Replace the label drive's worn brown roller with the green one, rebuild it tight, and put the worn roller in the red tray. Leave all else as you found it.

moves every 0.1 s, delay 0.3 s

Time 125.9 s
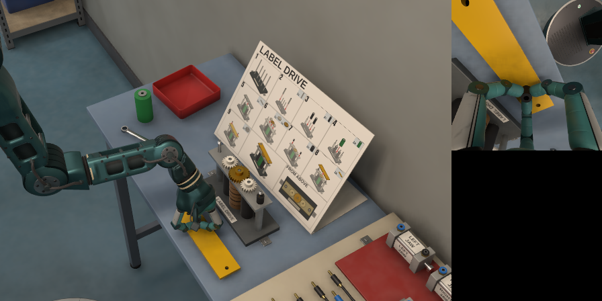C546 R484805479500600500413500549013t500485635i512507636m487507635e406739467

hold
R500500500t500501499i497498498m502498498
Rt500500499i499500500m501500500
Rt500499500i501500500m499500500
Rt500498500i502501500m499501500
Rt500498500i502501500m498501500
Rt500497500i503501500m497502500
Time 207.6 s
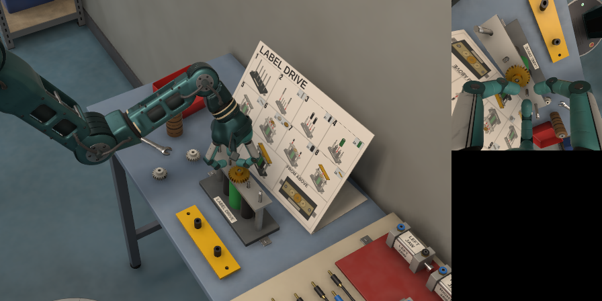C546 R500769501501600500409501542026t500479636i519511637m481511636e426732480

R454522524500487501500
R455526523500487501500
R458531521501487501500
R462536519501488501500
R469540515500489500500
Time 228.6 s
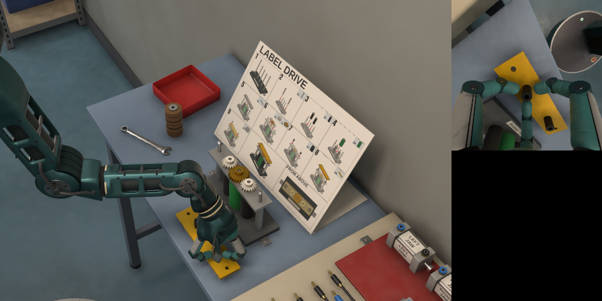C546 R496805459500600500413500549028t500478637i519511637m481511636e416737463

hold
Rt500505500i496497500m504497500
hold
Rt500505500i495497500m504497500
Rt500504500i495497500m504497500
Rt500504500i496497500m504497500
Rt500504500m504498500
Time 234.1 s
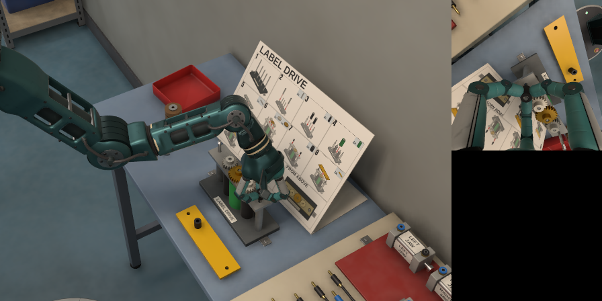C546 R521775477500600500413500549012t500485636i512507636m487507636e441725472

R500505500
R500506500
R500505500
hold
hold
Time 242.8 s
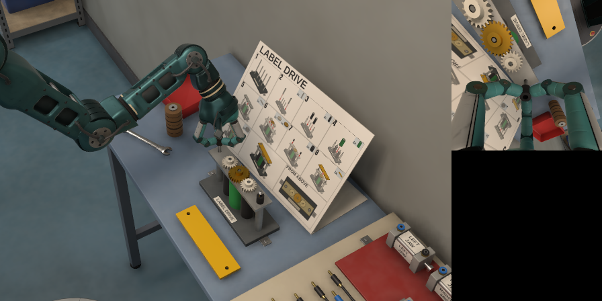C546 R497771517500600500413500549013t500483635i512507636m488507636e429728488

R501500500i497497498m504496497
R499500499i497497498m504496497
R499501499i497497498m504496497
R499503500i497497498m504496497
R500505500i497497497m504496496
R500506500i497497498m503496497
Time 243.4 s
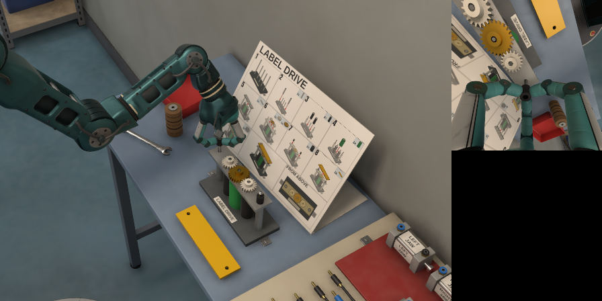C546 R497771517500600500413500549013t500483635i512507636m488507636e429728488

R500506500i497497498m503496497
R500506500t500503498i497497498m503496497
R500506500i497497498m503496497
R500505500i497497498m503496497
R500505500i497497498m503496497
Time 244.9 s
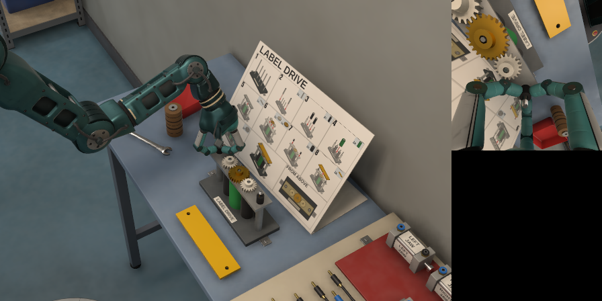C546 R497779517500600500413500549013t500483635i512507636m488507635e428729487

R500499500t500499500i501500500m499500500
Rt500498500i501501500m499501500
R500495500t500497500i502501500m498501500
R500485500t500497500i502501500m498501500
R498477497t500493500i508505500m492505500
R493477490t500488502i512507501m488507501
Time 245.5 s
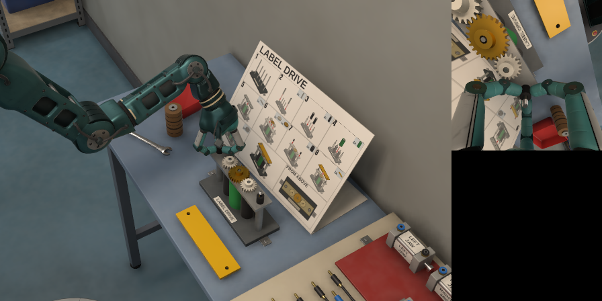C546 R497778517500600500413500549016t500481635i513508636m487507636e428729487

R487484480t500486506i516509506m484509506
R482495467t500483515i517510513m483510513
R479506457t500482515i516509515m484509515
R480515453t500482510i513508509m487508509
R485521454i511506505m489506505
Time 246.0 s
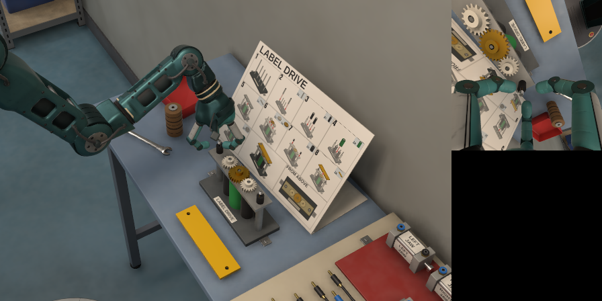C546 R493769511501600501413500549046t500467639i527515639m473515639e424732483

R490526456
R495530458t500499500
R501533460t500500499
R507535464
R513535469
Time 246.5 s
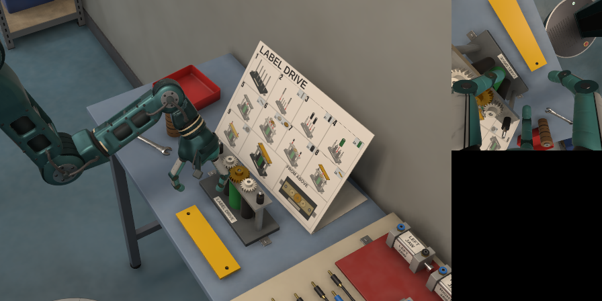C546 R485779488500600501413500549088t500447653i545526653m455526653e410738469

R515531476
R514523485
R511515493
hold
hold
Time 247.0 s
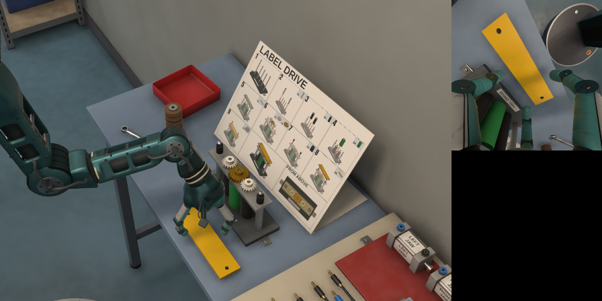C546 R490796471499600501413499549089t500447652i546527653m454526653e411738466

hold
hold
hold
R501509501500499500500
R501518501
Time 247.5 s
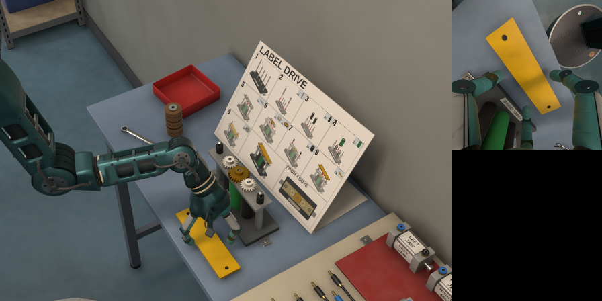C546 R492798470500600500413500549089t500447652i546527653m454526653e412738466

R500520501
R500516501
R500509500
R501503500
hold
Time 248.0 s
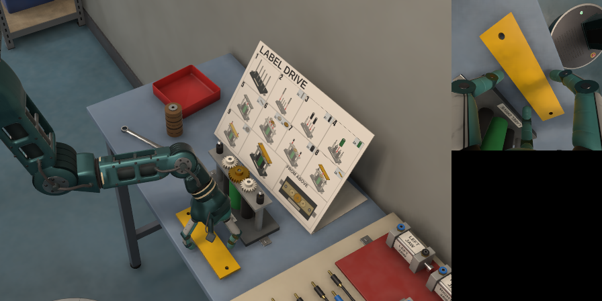C546 R492805471500600500412500548089t500447652i546527653m454526653e413738466

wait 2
Rt500506501i495497500m505497500
Rt500512496i490494497m510494496
Ri490494496m510494495
Rt500502500i498499500m502499500
Rt500503502i493496500m505497501
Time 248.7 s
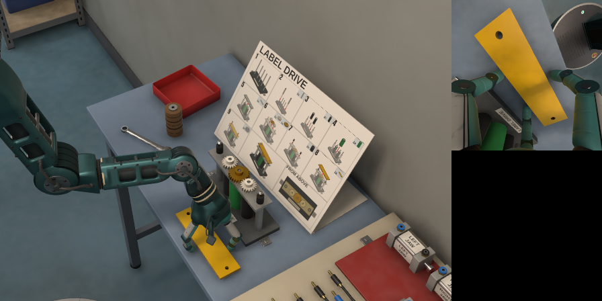C546 R492806471500600500412500548085t500450652i545526653m456525653e413738466

Rt500507502i487492500m509495501
R499493500t500509499i485491498m512493499
R500482501t500512496i481489497m514492497
R502467503i482490497m513492496
R504455505
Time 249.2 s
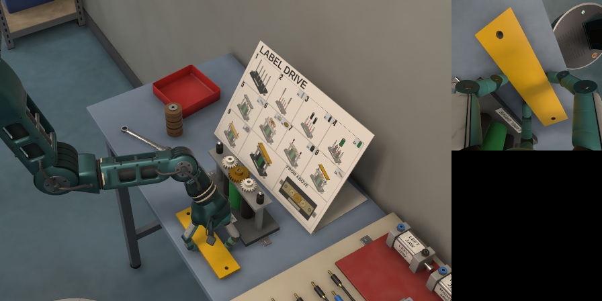C546 R492806471500600500412500548071t500458652i541524652m463521651e413738466

R507449509t500507498
R510449515i481489496
R514451520m510495498
R517454524
R520460529
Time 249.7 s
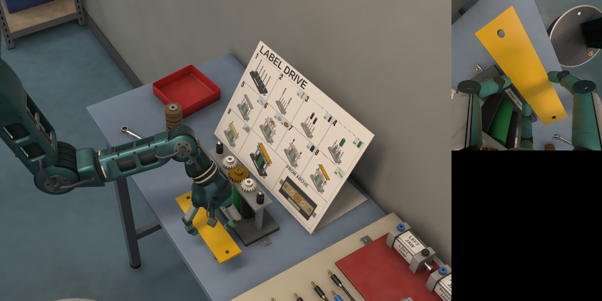C546 R494786474501600500412500548066t500462650i542524653m467519650e416737468

R523465534
R524474536
R524485535m510496497
R520498528m510496497
R512508517t500506499m510496497
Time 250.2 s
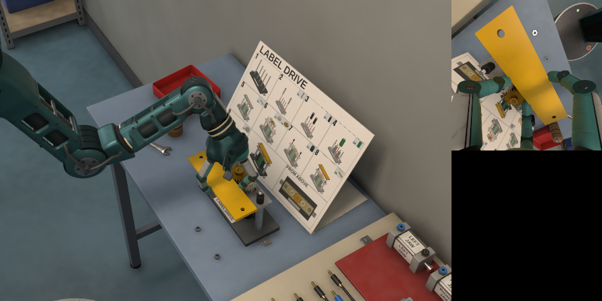C546 R504765488500600500412500548066t500462650i542524653m467519651e432729477

R505510508m510496498
Rm510497498
R500501500m510497498
Rm511497497
Rm511497497
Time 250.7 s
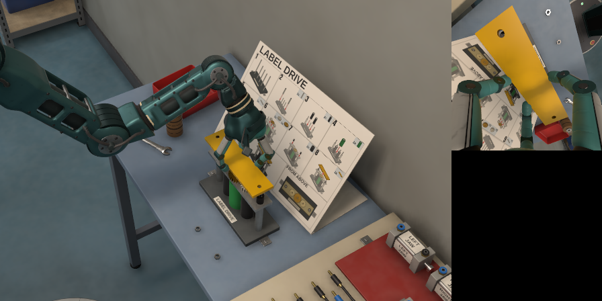C546 R512766499500600500412500548066t500462650i542524653m467519651e437725482

Rm511497497
Rm511497497
R500499500m511498497
Rm511498497
Rm511498497
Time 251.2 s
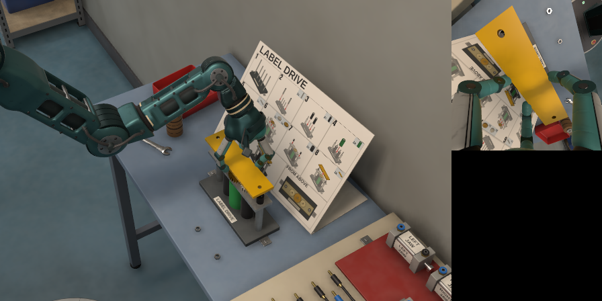C546 R512766499500600500412500548066t500462650i542524653m468519651e437725481

R501500501499500502500m511498498
R502500501499500503500m511498498
R503500501m511498498
R502500500500500501500m511498497
R501499500500500501500m511498497
Rt500505498m511499497
Rt500505499m511499498
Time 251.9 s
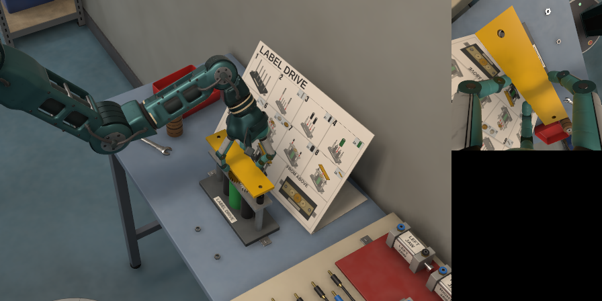C546 R512766499497600499412498548066t500462650i542524653m467519651e439724482

R499500500m511499498
Rm511499498
Rm511499498
R500500500m511499498
R500502500m511499498
R500503500m511499497
R500504500m511499497
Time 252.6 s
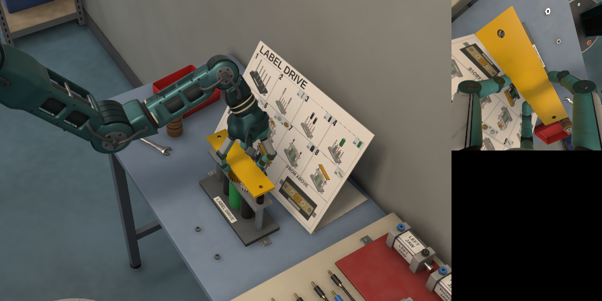C546 R512766499497600499412497548066t500462650i542524653m467519651e440723482

R500505500m511500498
R500505500i481489495m511500498
R500504500m511500498
R500504500m511500498
R500504500m511500498
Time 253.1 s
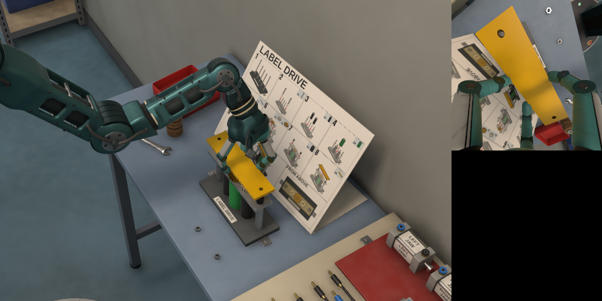C546 R512769499496600499412497548066t500462650i542524653m467519651e439724482

R500502499m511500498
R500500500t500505499m511500498
R499500501m511500498
R499500502m511500498
R500500501m511500498
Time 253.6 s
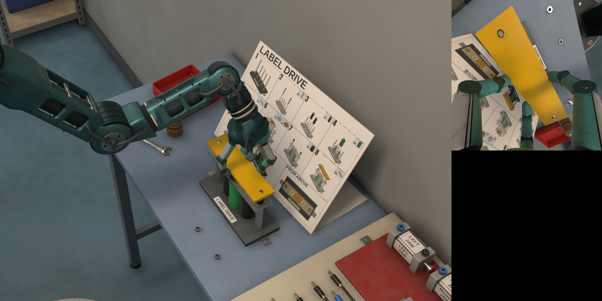C546 R512770499497600499412497548066t500462650i542524652m467519651e439724482

Rm511501498
R499500499m511501498
R499501499m511501498
R500502499m511501498
R500503500m511501498
R500504500m511501498
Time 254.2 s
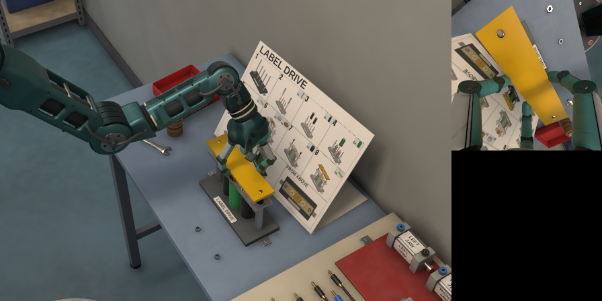C546 R512771499497600500412497548066t500462650i542524652m467519651e439724482

R500503500m511501498
R500501500m511501498
Rm511501498
Rm511501498
Rm511501498
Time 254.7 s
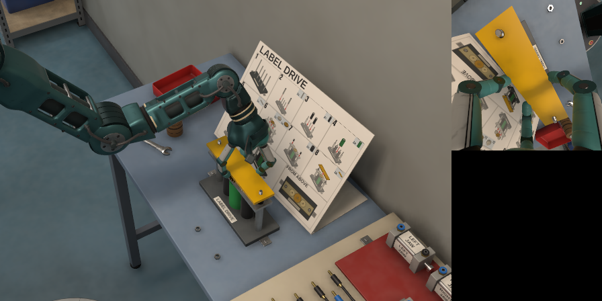C546 R512772499497600499412497548066t500462650i542524652m467519651e439724482

Rt500502499i490494498m505500499
Rt500499500i500500501m501500500
R500499500t500499501i501500500m499500501
Rt500498502i501501500m499501501
R500497500t500498502i501501500m498501501
R499492500t500497501i501501500m497502501
R499491500t500493501i503502500m493504501
Rt500492500i502501499m491505500
Rt500493500i500500499m493504500
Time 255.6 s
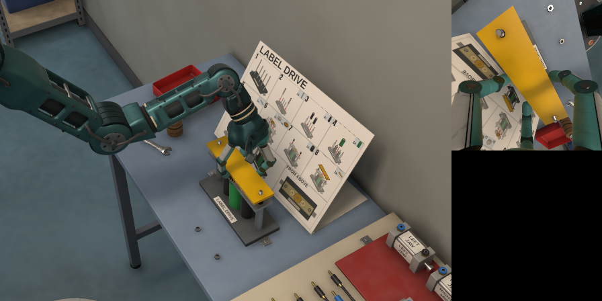C546 R512771499496600499412497548072t500459652i545526653m465520652e439724482

Ri498499500
Rt500498500i497499500
R500493499t500506498i495497501m506497499
R499480497t500512492i491495497m510494492
R496472490500499500500t500512491i490494493m510494491
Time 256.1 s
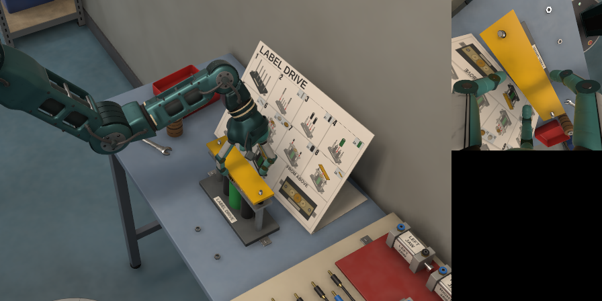C546 R512769499497600499412497548085t500451652i545526652m457525653e439724482

R491472479t500510489i490494489m510494487
R486484466500499500500t500511491i489494487m510494490
R483500457500498499500i490494490m510494493
R481517453i491495495m509495497
R481528455500498500500t500502499i492495498
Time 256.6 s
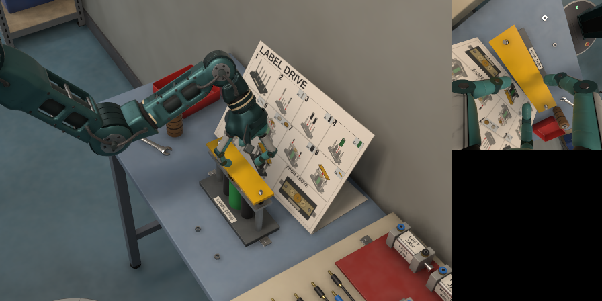C546 R510759493497600499412498547055t500465641i532519644m470517641e438726478

R483537460500498499500t500502500i495497500m505497500
R485542465500498499500t500503499i495497500
R487546470500498499500t500506499
R490549475500498499500t500502499i499499499m501499499
R492551480500498499500t500504498i497498497m504498497
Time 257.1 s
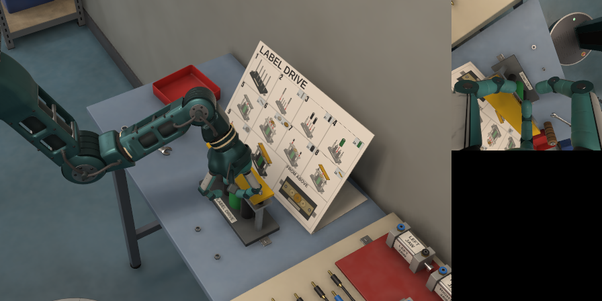C546 R501771470499600500410499544032t500473637i520512637m481511637e422735467

R494550486500498499500t500503500i499500500m501500500
R496544492t500501500i497498499m502499499
R498532496t500500501i501501501m499501501
R499519499t500501501
R500508500m499501501
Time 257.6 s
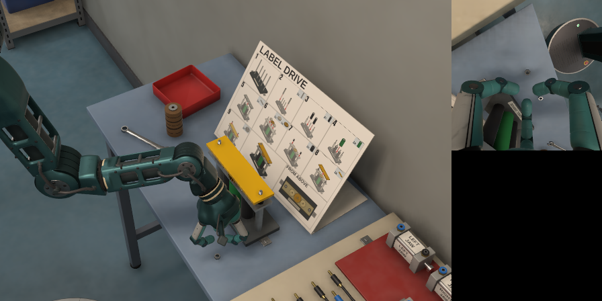C546 R496797460499600500409499541023t500479635i517510635m484510635e414737463

R500502500500499499500
hold
hold
hold
R501508500
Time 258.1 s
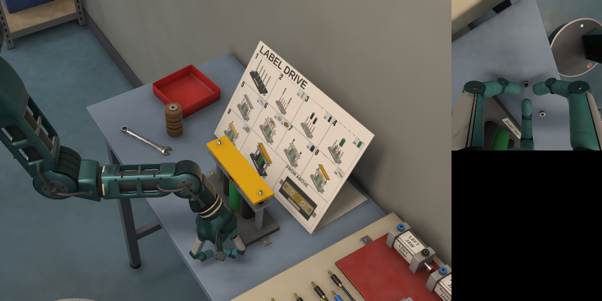C546 R496804459500600500408500540024t500480637i518510636m483510636e414738463

R501516500
R501518499
R500515499
R500509499
R500503500
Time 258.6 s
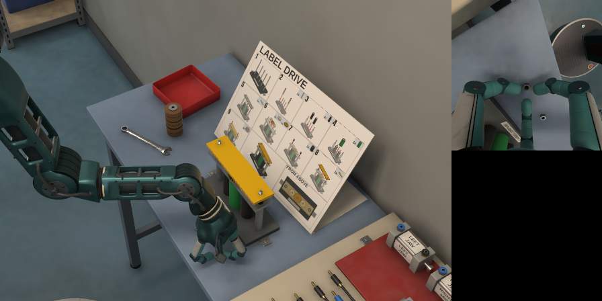C546 R496808459500600500408500540024t500480637i518510636m483510636e415737463

hold
Rt500499501i500500501
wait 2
Rt500504500i496498500m504498500
hold
Rt500504500i496498500
Rt500504500i496498500m504498500
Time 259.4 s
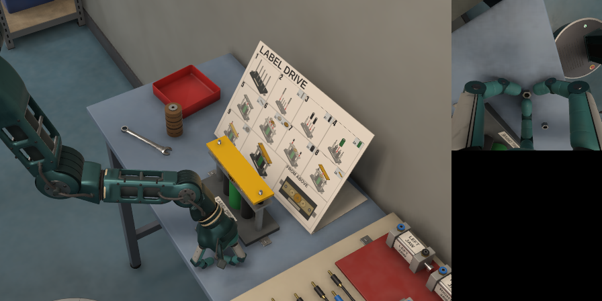C546 R496811458500600500408500540023t500480636i517510636m483510636e416737463

Ri496498501m504498501
Rt500503501i496498501
Rt500499500i500500501m500500501
Rt500501498i497499497m503498497
Rt500504496i494497495m506497495
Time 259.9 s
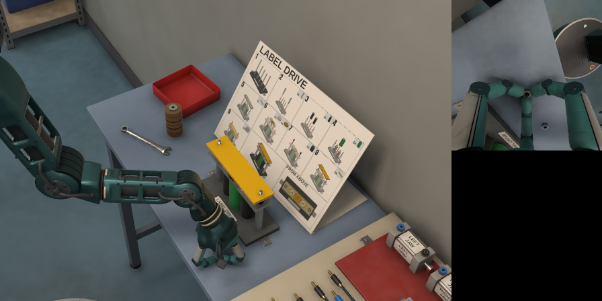C546 R496811459500600500408500540011t500487636i512507636m488507636e416737463

Rt500506496i492496494m508495494
R500494500m507496495
R500483500t500504498
R501469501500498500500
R503458502500495500500
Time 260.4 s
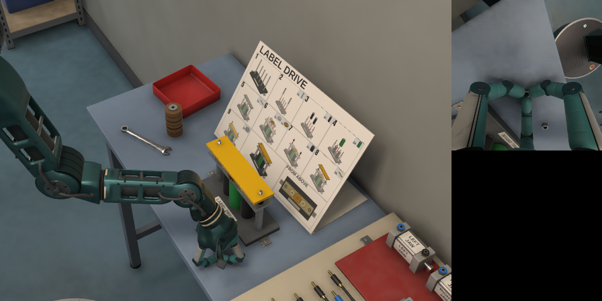C546 R496811459500600500408500540008t500488635i511506635m489506635e416737463

R506452505500492500500
R510451508500491500500
R516452512500490501500
R521455515500490501500
R526460518500489501500
